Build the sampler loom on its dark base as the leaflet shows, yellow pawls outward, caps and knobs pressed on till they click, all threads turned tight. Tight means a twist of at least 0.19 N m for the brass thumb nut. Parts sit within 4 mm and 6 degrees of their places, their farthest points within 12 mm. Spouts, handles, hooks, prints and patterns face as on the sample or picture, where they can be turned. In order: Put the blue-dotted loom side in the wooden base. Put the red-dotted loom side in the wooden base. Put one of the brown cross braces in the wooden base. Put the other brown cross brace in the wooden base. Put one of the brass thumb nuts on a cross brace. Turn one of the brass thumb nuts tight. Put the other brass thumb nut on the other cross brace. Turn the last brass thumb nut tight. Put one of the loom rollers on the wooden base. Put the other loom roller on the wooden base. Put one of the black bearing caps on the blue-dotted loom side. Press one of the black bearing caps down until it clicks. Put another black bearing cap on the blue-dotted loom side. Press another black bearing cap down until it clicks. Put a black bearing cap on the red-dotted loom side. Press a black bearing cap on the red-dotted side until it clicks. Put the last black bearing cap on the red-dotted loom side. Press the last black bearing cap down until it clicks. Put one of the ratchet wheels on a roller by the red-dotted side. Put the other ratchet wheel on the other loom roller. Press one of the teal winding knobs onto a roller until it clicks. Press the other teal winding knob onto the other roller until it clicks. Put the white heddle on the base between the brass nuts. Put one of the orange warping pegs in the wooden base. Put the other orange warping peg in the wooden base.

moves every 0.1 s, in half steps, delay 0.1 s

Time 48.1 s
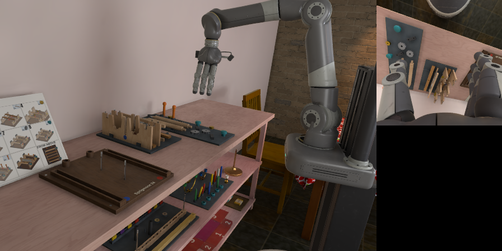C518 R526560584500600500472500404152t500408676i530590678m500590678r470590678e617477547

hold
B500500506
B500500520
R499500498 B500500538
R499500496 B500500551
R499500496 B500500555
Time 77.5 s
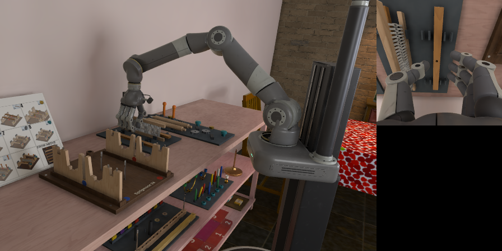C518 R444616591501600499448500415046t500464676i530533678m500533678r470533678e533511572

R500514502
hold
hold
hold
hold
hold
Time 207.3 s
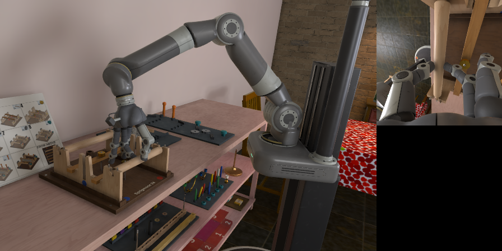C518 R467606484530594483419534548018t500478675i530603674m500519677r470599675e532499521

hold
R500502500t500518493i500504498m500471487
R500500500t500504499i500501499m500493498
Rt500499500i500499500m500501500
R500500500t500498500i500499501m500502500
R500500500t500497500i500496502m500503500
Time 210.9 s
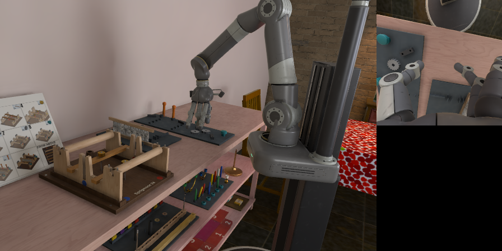C518 R529606599513599497465501407073t500451676i530624657m500547678r470625657e577477547

R548538587500462504500
R543544577500468504500
R535546564502474504500
R521540541502482502500e497516540
R509532517502490500500e498510528
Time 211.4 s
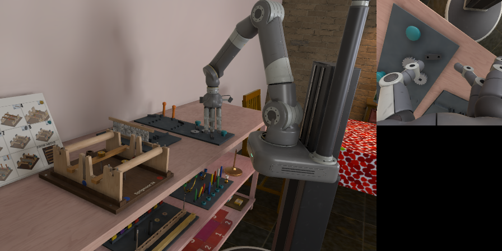C518 R542618621509600499497499400073t500451676i530624657m500547678r470625657e575482561

R502516504
hold
hold
R500500500
hold
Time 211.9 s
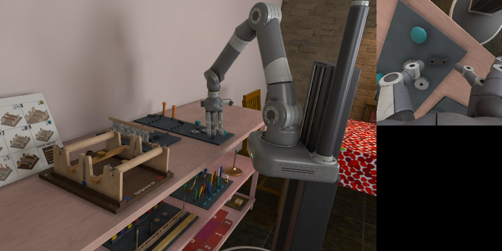C518 R543622624509600501502500400073t500451676i530624657m500547678r470625657e574483564

hold
hold
R500516500t500508500m500492500
R500530502t500512500m500488500
R498534502t500512500m500488500
R500528500t500512500m500488500
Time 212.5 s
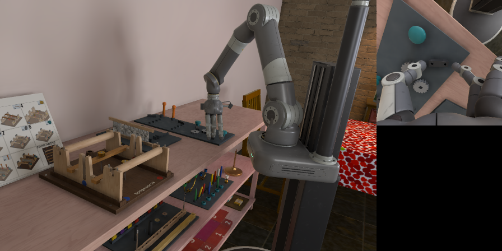C518 R543626624509600500502500400058t500458676i530624657m500539678r470625657e573484567

R500516500t500503500m500495499r500499501
Rt500512497i500497502m500482495r500495505
Rt500522493i500494505m500466487r500493506
Rt500529490i500493506m500457482r500493506
Ri500492506r500492506
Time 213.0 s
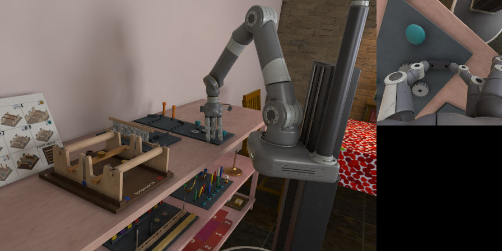C518 R543629624509600501502501400047t500464675i530620661m500534677r470620661e571486569

Rt500529490i500492506m500456482r500492506
Ri500492506r500492506
Ri500492505r500492505
Ri500492505r500492505
hold
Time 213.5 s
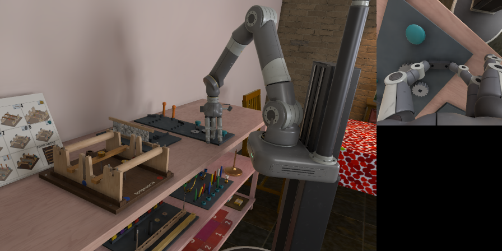C518 R543629624509600501502501400047t500464675i530608670m500534677r470608670e571486569

R500500498i500494503r500494503
R500482496498502500500
R497462490498504500500i500495503r500495502
R486444473500512502500i500495502r500495502
R472438448502520502500r500495502
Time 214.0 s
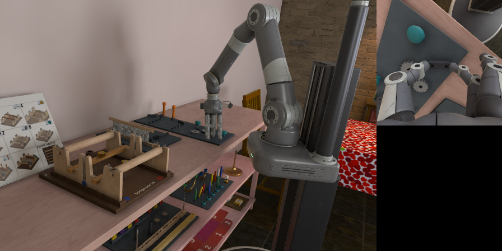C518 R542623622508600500499500400046t500464675i530600674m500534677r470599674e573484566

R461442429502526500500
R456452419500528500500i500498501
R454462417500530502500
R454468415500532502500
R452470413498534502500
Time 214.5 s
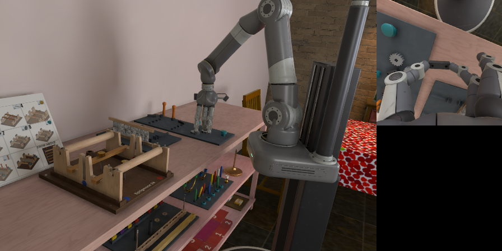C518 R531610602507600500472502404046t500464675i530595676m500534677r470595676e579477549

R452472411498534502500
R452474411498534502500
R452476411498534500500
R450478411498532500500
R452480411498532502500
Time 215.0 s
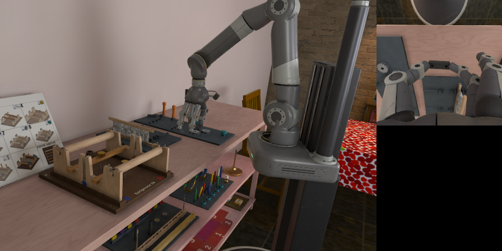C518 R517602577505600498443502418046t500464675i530595676m500534677r470595676e583475539

R452480411500534502500
R452480411500534502500
R450482411498532502500
R452484411498532502500
R452484409498534502500
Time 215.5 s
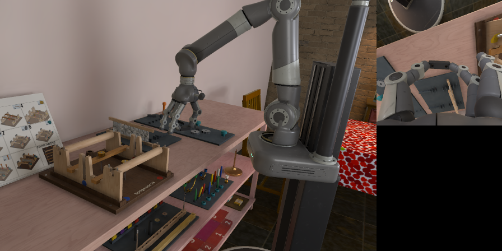C518 R503597551503600497420501440046t500464675i530595676m500534677r470595676e583475534

R452486409498534502500
R450486411498534502500
R450486411496532500500
R452488409496532500500
R452490409498534502500
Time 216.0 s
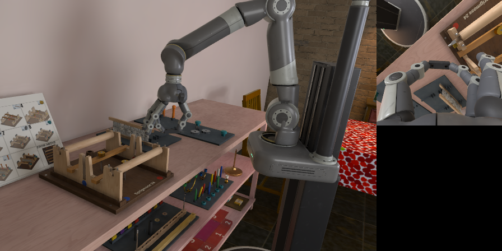C518 R489593526502600496405500469046t500464675i530595676m500534677r470595676e576476532

R452490409498534502500
R452490409498532502500
R450490409496532502500
R450492409496534500500
R452494409498534500500
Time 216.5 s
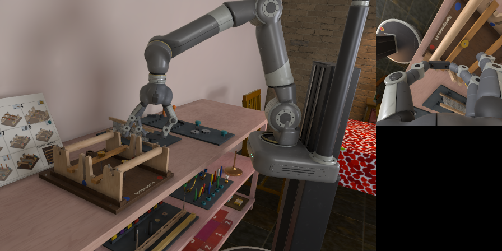C518 R475590500500600494400500502046t500464675i530595676m500534677r470595676e564479529

R452496409498532502500
R452496409496532502500
R450498409496534502500
R450502411496532500500
R452506411496528500500
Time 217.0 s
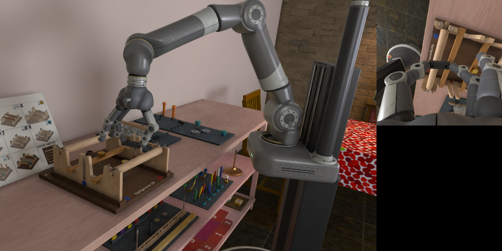C518 R461589474498600493406500534046t500464675i530595676m500534677r470595676e549487521

R456514421498524502500
R463522432498518502500
R477524457498512502500
R489524483498506502500
R498512498498502502500
